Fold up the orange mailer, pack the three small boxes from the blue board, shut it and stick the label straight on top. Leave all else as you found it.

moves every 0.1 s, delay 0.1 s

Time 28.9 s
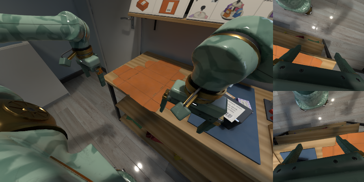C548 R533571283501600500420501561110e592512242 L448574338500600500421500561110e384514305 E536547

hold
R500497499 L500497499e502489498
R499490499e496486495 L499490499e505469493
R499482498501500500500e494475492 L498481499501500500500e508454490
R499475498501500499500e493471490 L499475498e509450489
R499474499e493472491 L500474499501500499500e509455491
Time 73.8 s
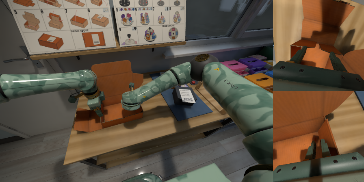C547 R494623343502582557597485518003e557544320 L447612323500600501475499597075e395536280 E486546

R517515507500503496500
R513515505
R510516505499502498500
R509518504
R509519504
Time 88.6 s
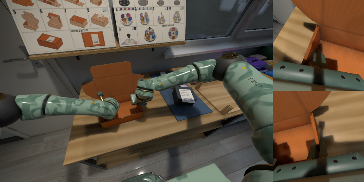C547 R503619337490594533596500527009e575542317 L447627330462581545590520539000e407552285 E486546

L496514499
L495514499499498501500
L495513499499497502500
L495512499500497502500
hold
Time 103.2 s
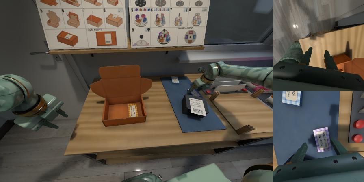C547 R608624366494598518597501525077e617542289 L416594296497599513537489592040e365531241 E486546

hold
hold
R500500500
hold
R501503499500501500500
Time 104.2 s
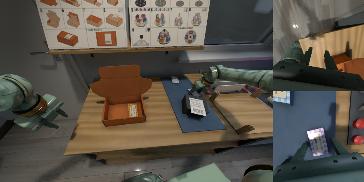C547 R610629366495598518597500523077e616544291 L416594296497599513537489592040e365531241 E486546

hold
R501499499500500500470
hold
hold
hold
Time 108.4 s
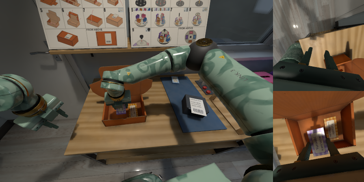C547 R476606321499598519599499511049e546533318 L416594296497599513537489592040e366531241 E486546

R491548500
R498549501
R501536500
R502520500
R502510500
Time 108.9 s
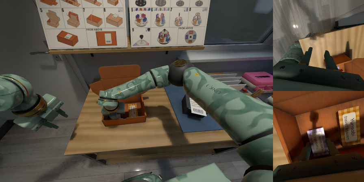C547 R470628321498598519599500510049e537548316 L416594296497599513537489592040e366531241 E486546

R501505501500500501514
hold
hold
hold
R500500499
hold
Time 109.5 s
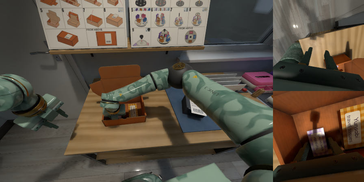C547 R470631321497598519599501510063e538550316 L416594296497599513537489592040e366531241 E486546

hold
hold
R501475500
R501450500
R504441501501500500500
R511446502501501499500
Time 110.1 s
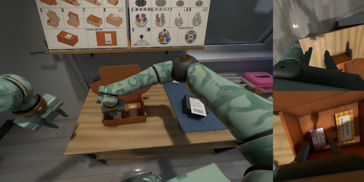C547 R470618321497598519599501510063e539543317 L416594296497599513537489592040e366531241 E486546

R529463506502502499500e529470504
R547482509503502500504e543479504
R556493512504503500500
R558498512504503499504
R559500512504503499500
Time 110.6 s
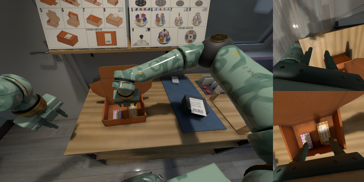C547 R490604325498597524600500507071e557529318 L416594296497599513537489592040e365531241 E486546

R559499513504503499504
R559499512504503499500
R559500513504503499504
R556502519504504499500
R552504526504504500500e544502478
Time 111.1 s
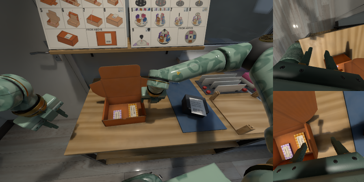C547 R522604331500595531600499501079e587528312 L416594296497599513537489592040e365531241 E486546

R545507536505503500500e534504481
R538510543505503499500e523507487
R535512546504503499500e514510492
R534511547504503499503e510509494
R534510547505503499500e505508497
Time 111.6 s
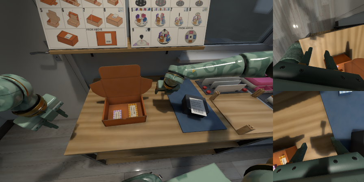C547 R544609352502593538600499495079e603531303 L416594296497599513537489592040e366531241 E486546

R534510547505503500500
R534512547504503500500
R534512547504503500500
R533510547505503500500
R533510547505503500500
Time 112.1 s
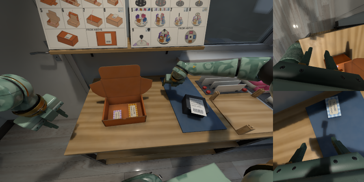C547 R563616377505590544599499490082e604537302 L416594296497599513537489592040e365531241 E486546

R533511547505503500500
R532511547505503500500
R532511545505503500500
R530511543504503500500
R519507527503502500500
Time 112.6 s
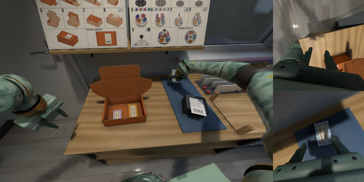C547 R580621399508586550599500485082e596546308 L416594296497599513537489592040e365531241 E486546

R506502510
hold
R499499500
R499501500
R501507501
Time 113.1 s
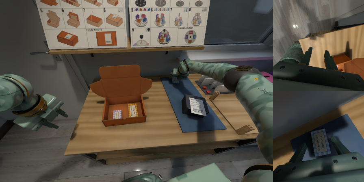C547 R585623406509585552599500483082e590550311 L416594296497599513537489592040e365531241 E486546

R503513502501499500500
R502514502
R501510501
R500505500
hold
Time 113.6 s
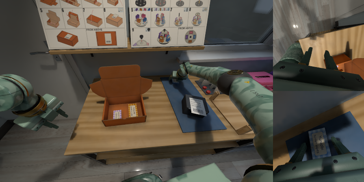C547 R586628407508584553599500484082e587555311 L416594296497599513537489592040e365531241 E486546

hold
R500499499500500499470
hold
R501499499500500500500
hold
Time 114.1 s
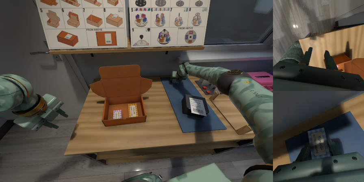C547 R586628407509584553599499484054e587555311 L416594296497599513537489592040e365531241 E486546

R500499500
R500495500500500500497
R500491500
R500487500
R499485500
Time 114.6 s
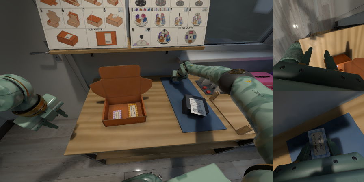C547 R586626407509584553599500484054e588554311 L416594296497599513537489592040e365531241 E486546

R500490499
R501496499
hold
R500499500
hold
hold
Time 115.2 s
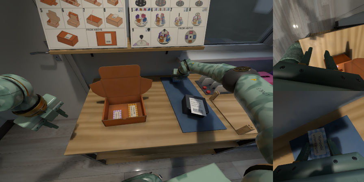C547 R586623407509585553599500484054e589551311 L416594296497599513537489592040e365531241 E486546

R488496483500499500500
R475493465500497500500
R470491456500497500500e531475485
R469492455500497500500e524480486
R469493456500497500500e519485487
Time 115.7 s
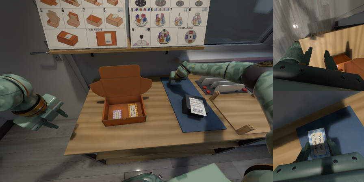C547 R575620393507584553599499488054e599544306 L416594296497599513537489592040e365531241 E486546

R469493455500497501500
R469493455499497501500
R468493455499496500500
R468493456500497500500
R469493455500497500500
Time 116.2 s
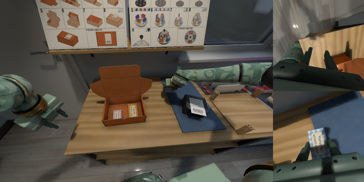C547 R558617370504584553600500494054e607539300 L416594296497599513537489592040e365531241 E486546

R469493455500497500500e498494502
R468493456499497500500e493494506
R464492459499497500500e486495511
R459492463500496500500e478496516
R455491470500496500500e468495521
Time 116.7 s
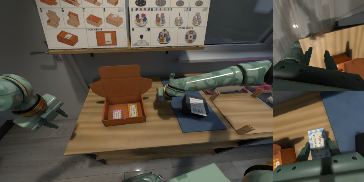C547 R540613347501584554600500500054e605536302 L416594296497599513537489592040e365531241 E486546

R451491475499497501500e460494523
R450490478499497501500e455495521
R450490478500497500500e453496519
R451490478500497500500e450496516
R451492478499496500500e451496513
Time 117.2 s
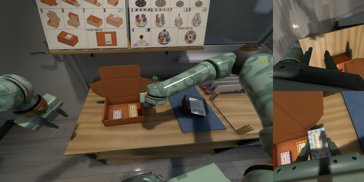C547 R513609335497584554600500506054e583534314 L416594296497599513537489592040e365531241 E486546

R454499480e452501509
R458510482500497501500e454508506
R473529488e464513503
R490544495e478521501
R499537499
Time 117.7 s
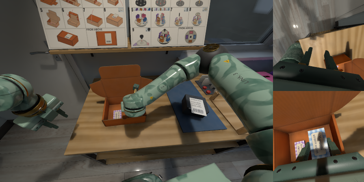C547 R494616327495584553600500510054e559536319 L417594296497599513537489592040e366531241 E486546

R502521499
R502510499
R501505500500500500514
hold
hold
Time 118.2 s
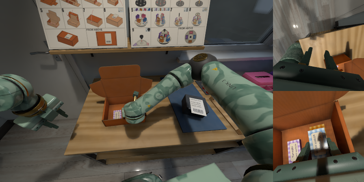C547 R494625327495584553599500510054e556543319 L416594296497599513537489592040e366531241 E486546

hold
hold
hold
hold
hold
R500479500 L512483511500502500500
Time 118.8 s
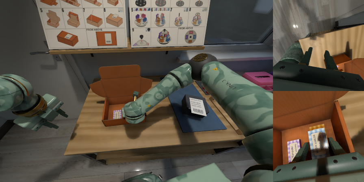C547 R494625327495585553599500510068e556543319 L416594296497599513537489592040e366531241 E486546

R501458499500501500500 L523468523499503500500
R502453498498505501500 L529461528499503500500
R503461495496512503497 L529462528499503500500
R504475492493521505500 L527462528499504499500
R506489489491528507494e501500500 L527462528499504499497
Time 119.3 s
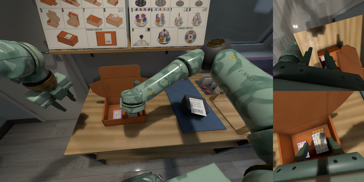C547 R494607326497586551600503501065e559532319 L427579307497599512542490590040e374521255 E486546

R506498488490531508500 L528463528500504500500
R506501487489531508494 L529464528500504500500
R506502488489531507500 L530468530499503499500
R506503488490532507495 L531472534498503499500
R505503487490532508500 L532479536497504500500
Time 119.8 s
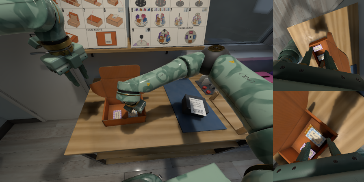C547 R497605319509595531580511442048e561537319 L445559325499600509548492587037e391510269 E486546

R504502487490531508494 L532483537497504500500
R504502487489531508500 L533486538497503500500
R504502487490531508488 L533490538497503500500
R504502488491529507500 L529497534497503500500
R503501489491527507500 L525502530498503500500e560519518
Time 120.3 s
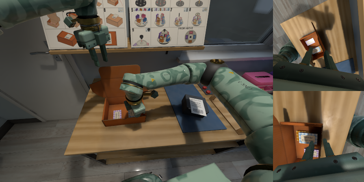C547 R499607312505600508532506406030e567548318 L462550345500600502554499584037e420509283 E486546

R501500492493519505500 L516504520499502500500e547519511
R500500496497508502500 L507504508
hold
hold
hold
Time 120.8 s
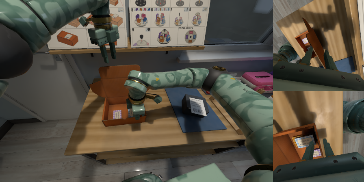C547 R500607309500600500510500401030e571554316 L469551351500600500556500583037e440515288 E486546

R501500500
hold
L500499500
R501499500
hold
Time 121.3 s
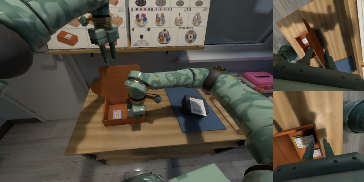C547 R500607309500600500511500401030e571554316 L468551352500600500556500583037e440514288 E486546

hold
R500502499
R500514500 L500502499
R500527501 L500504499
R500528500 L500505499
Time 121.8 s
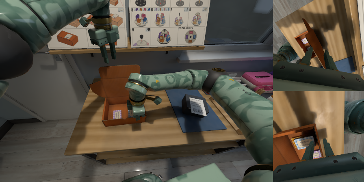C547 R500611310501600500511500401030e572555316 L469552352500600500556500583037e439515288 E486546

R499521499500500500484 L500505499e495508502
R500512499 L500505498e495508503
R500504499500500500486 L499506498e495504502
L499506499
L500505499
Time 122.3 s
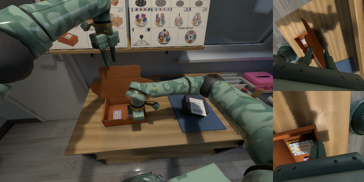C547 R500619310501600500510500401002e571561314 L468555351500600500556500583037e437518289 E486546

L501505499
L501504498
L501504496
L501504494
L502505492
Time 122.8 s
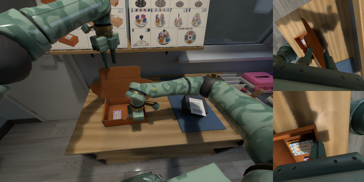C547 R500620310501600500510500401002e571561315 L468557351499600500556500583037e435519289 E486546

L502506490500499499500
L504510487500496499500
L506515486500492500513
L506522490500484499500
L502528498501477500529
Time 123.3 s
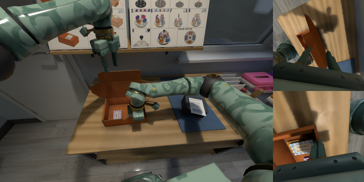C547 R500620311501600500510500401002e571562315 L469559344499600500549501587051e428518289 E486546

L501530502501474499500
L494523503501474499517
L493521499501475499500
L491521498502477500500
L493522499501482500500e489504498
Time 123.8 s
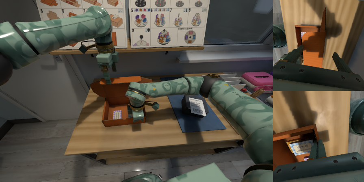C547 R500619310501600500510500401002e571561315 L468571343500600499505501600097e423521288 E486546

L495521500501488500500e493503499
L497517497501494500500e493505500
L499512493501498500483
L500510494
L500510497500500501476
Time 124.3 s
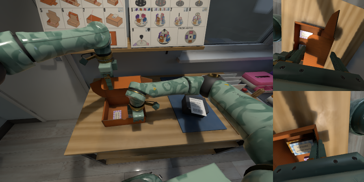C547 R500619310501600500510500401002e571561315 L466580341501600500489500599080e418523288 E486546

L500510500
L500508502500500500483
L500505502501500500500
L500503502501500500495
L500503501500500500496
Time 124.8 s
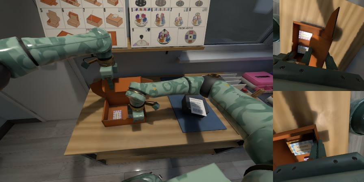C547 R500619310501600500510500401002e571561315 L466583342500600500489500599035e418525288 E486546

L500500500
R500499500 L499488495
R501494500500499500524 L498475491501500501518
R505476501501500500500 L492463490
R513460504503500501518 L483462490500500500512
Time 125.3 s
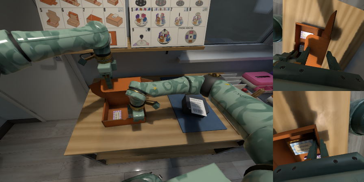C547 R500617310501600500511500401025e571560314 L465577339500600500489500599054e417522287 E486546

R527461511507500501500 L470470492501500500500
R539470517510500501513 L459482496503500500505
R546476520512500501500 L455495506508501501500
R546479523512500501512 L456503517514500502500
R538481533512501501500e540482481 L457508525519500503500
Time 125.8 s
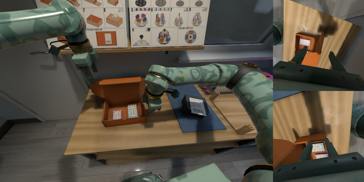C547 R518599317498599516511516402054e588548312 L446567340499600509490491599071e403516280 E486546

R527483543511501501509 L460511528521500503504
R515486550509500500500 L465519526519500503500e475520486
R507489554508500500505 L474528521516500503500
R503490556507500500500 L488538512510500502500
R501490556507500501508 L500541504
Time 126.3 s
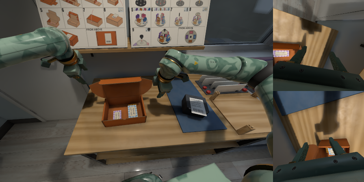C547 R529592342497594533510533406068e601542305 L429577353495591541491459591075e389526273 E486546

R495491551508500501500 L504527500
R490492543507500501500 L503510500
R492495525
R496498508502500500500
hold
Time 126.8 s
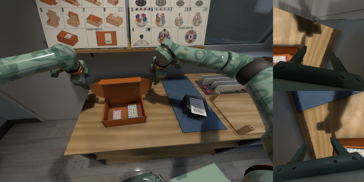C547 R527588363496591541510541409076e594542309 L430587353495591542490458590075e388533273 E486546

L500499499
R500500500
hold
L500499499
hold
L499499499
hold
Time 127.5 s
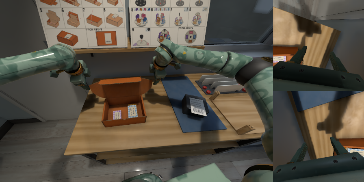C547 R527588363496591542510542410076e594542309 L430587353495591542491458590075e388533273 E486546

hold
hold
R496499500 L504499500
R492499500 L507499500
R491499498 L507500499
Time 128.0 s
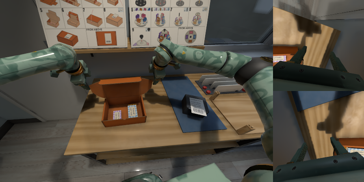C547 R525588363496591542510542410076e594542310 L430586353495591542491458590075e388533274 E486546

R493499496 L507500498
R494499494 L508499496
R493499492 L509499495
R493499489e498496501 L511499492
R493499487 L512499489
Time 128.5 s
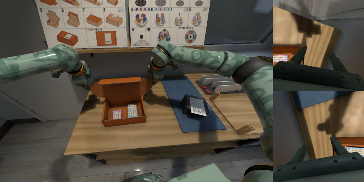C547 R523588361497591542511542410076e592542310 L432586352494591542492458590075e389533274 E486546

R494500483499502501500 L511500485499498498500
R494501480497501501500 L511502483497499498500
R492503478492500501500 L514504482493500497500
R490505479487500502500 L516505482488500495500
R487506483484499505500 L517507487486501491500
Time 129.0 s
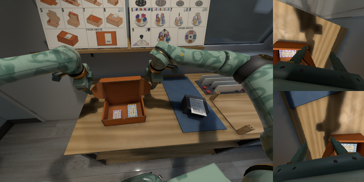C547 R520588352495594535511535407076e592541311 L438587343498594535491465593075e388531273 E486546

R485507486484497507500 L519507492486503488500
R482505490486495508500 L520506495489505489500
R479504492489492508500 L522503498492508491500
R478502495494489505500 L522502500496511494500
R480500496499488501500 L521500502499512498500
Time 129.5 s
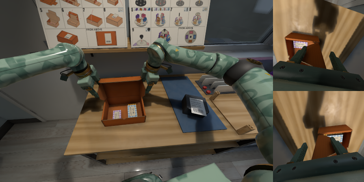C547 R510591346482598510518513402076e587545312 L448590340516598514497487599075e392534277 E486546

R488499498501491500500 L513499501500508500500
R496499499 L504499500501503500500
hold
hold
R500499500500501500470 L500500500500500500471
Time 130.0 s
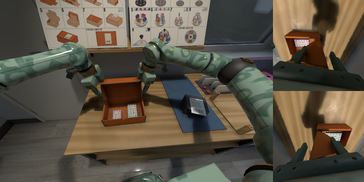C547 R506592346481598508528513405076e583545314 L452590340518598512507486599075e396536279 E486546

hold
L501499499
L501499499
R500499498501500501500 L501499499501500500500
R501500493506500501500 L500500494505500501500
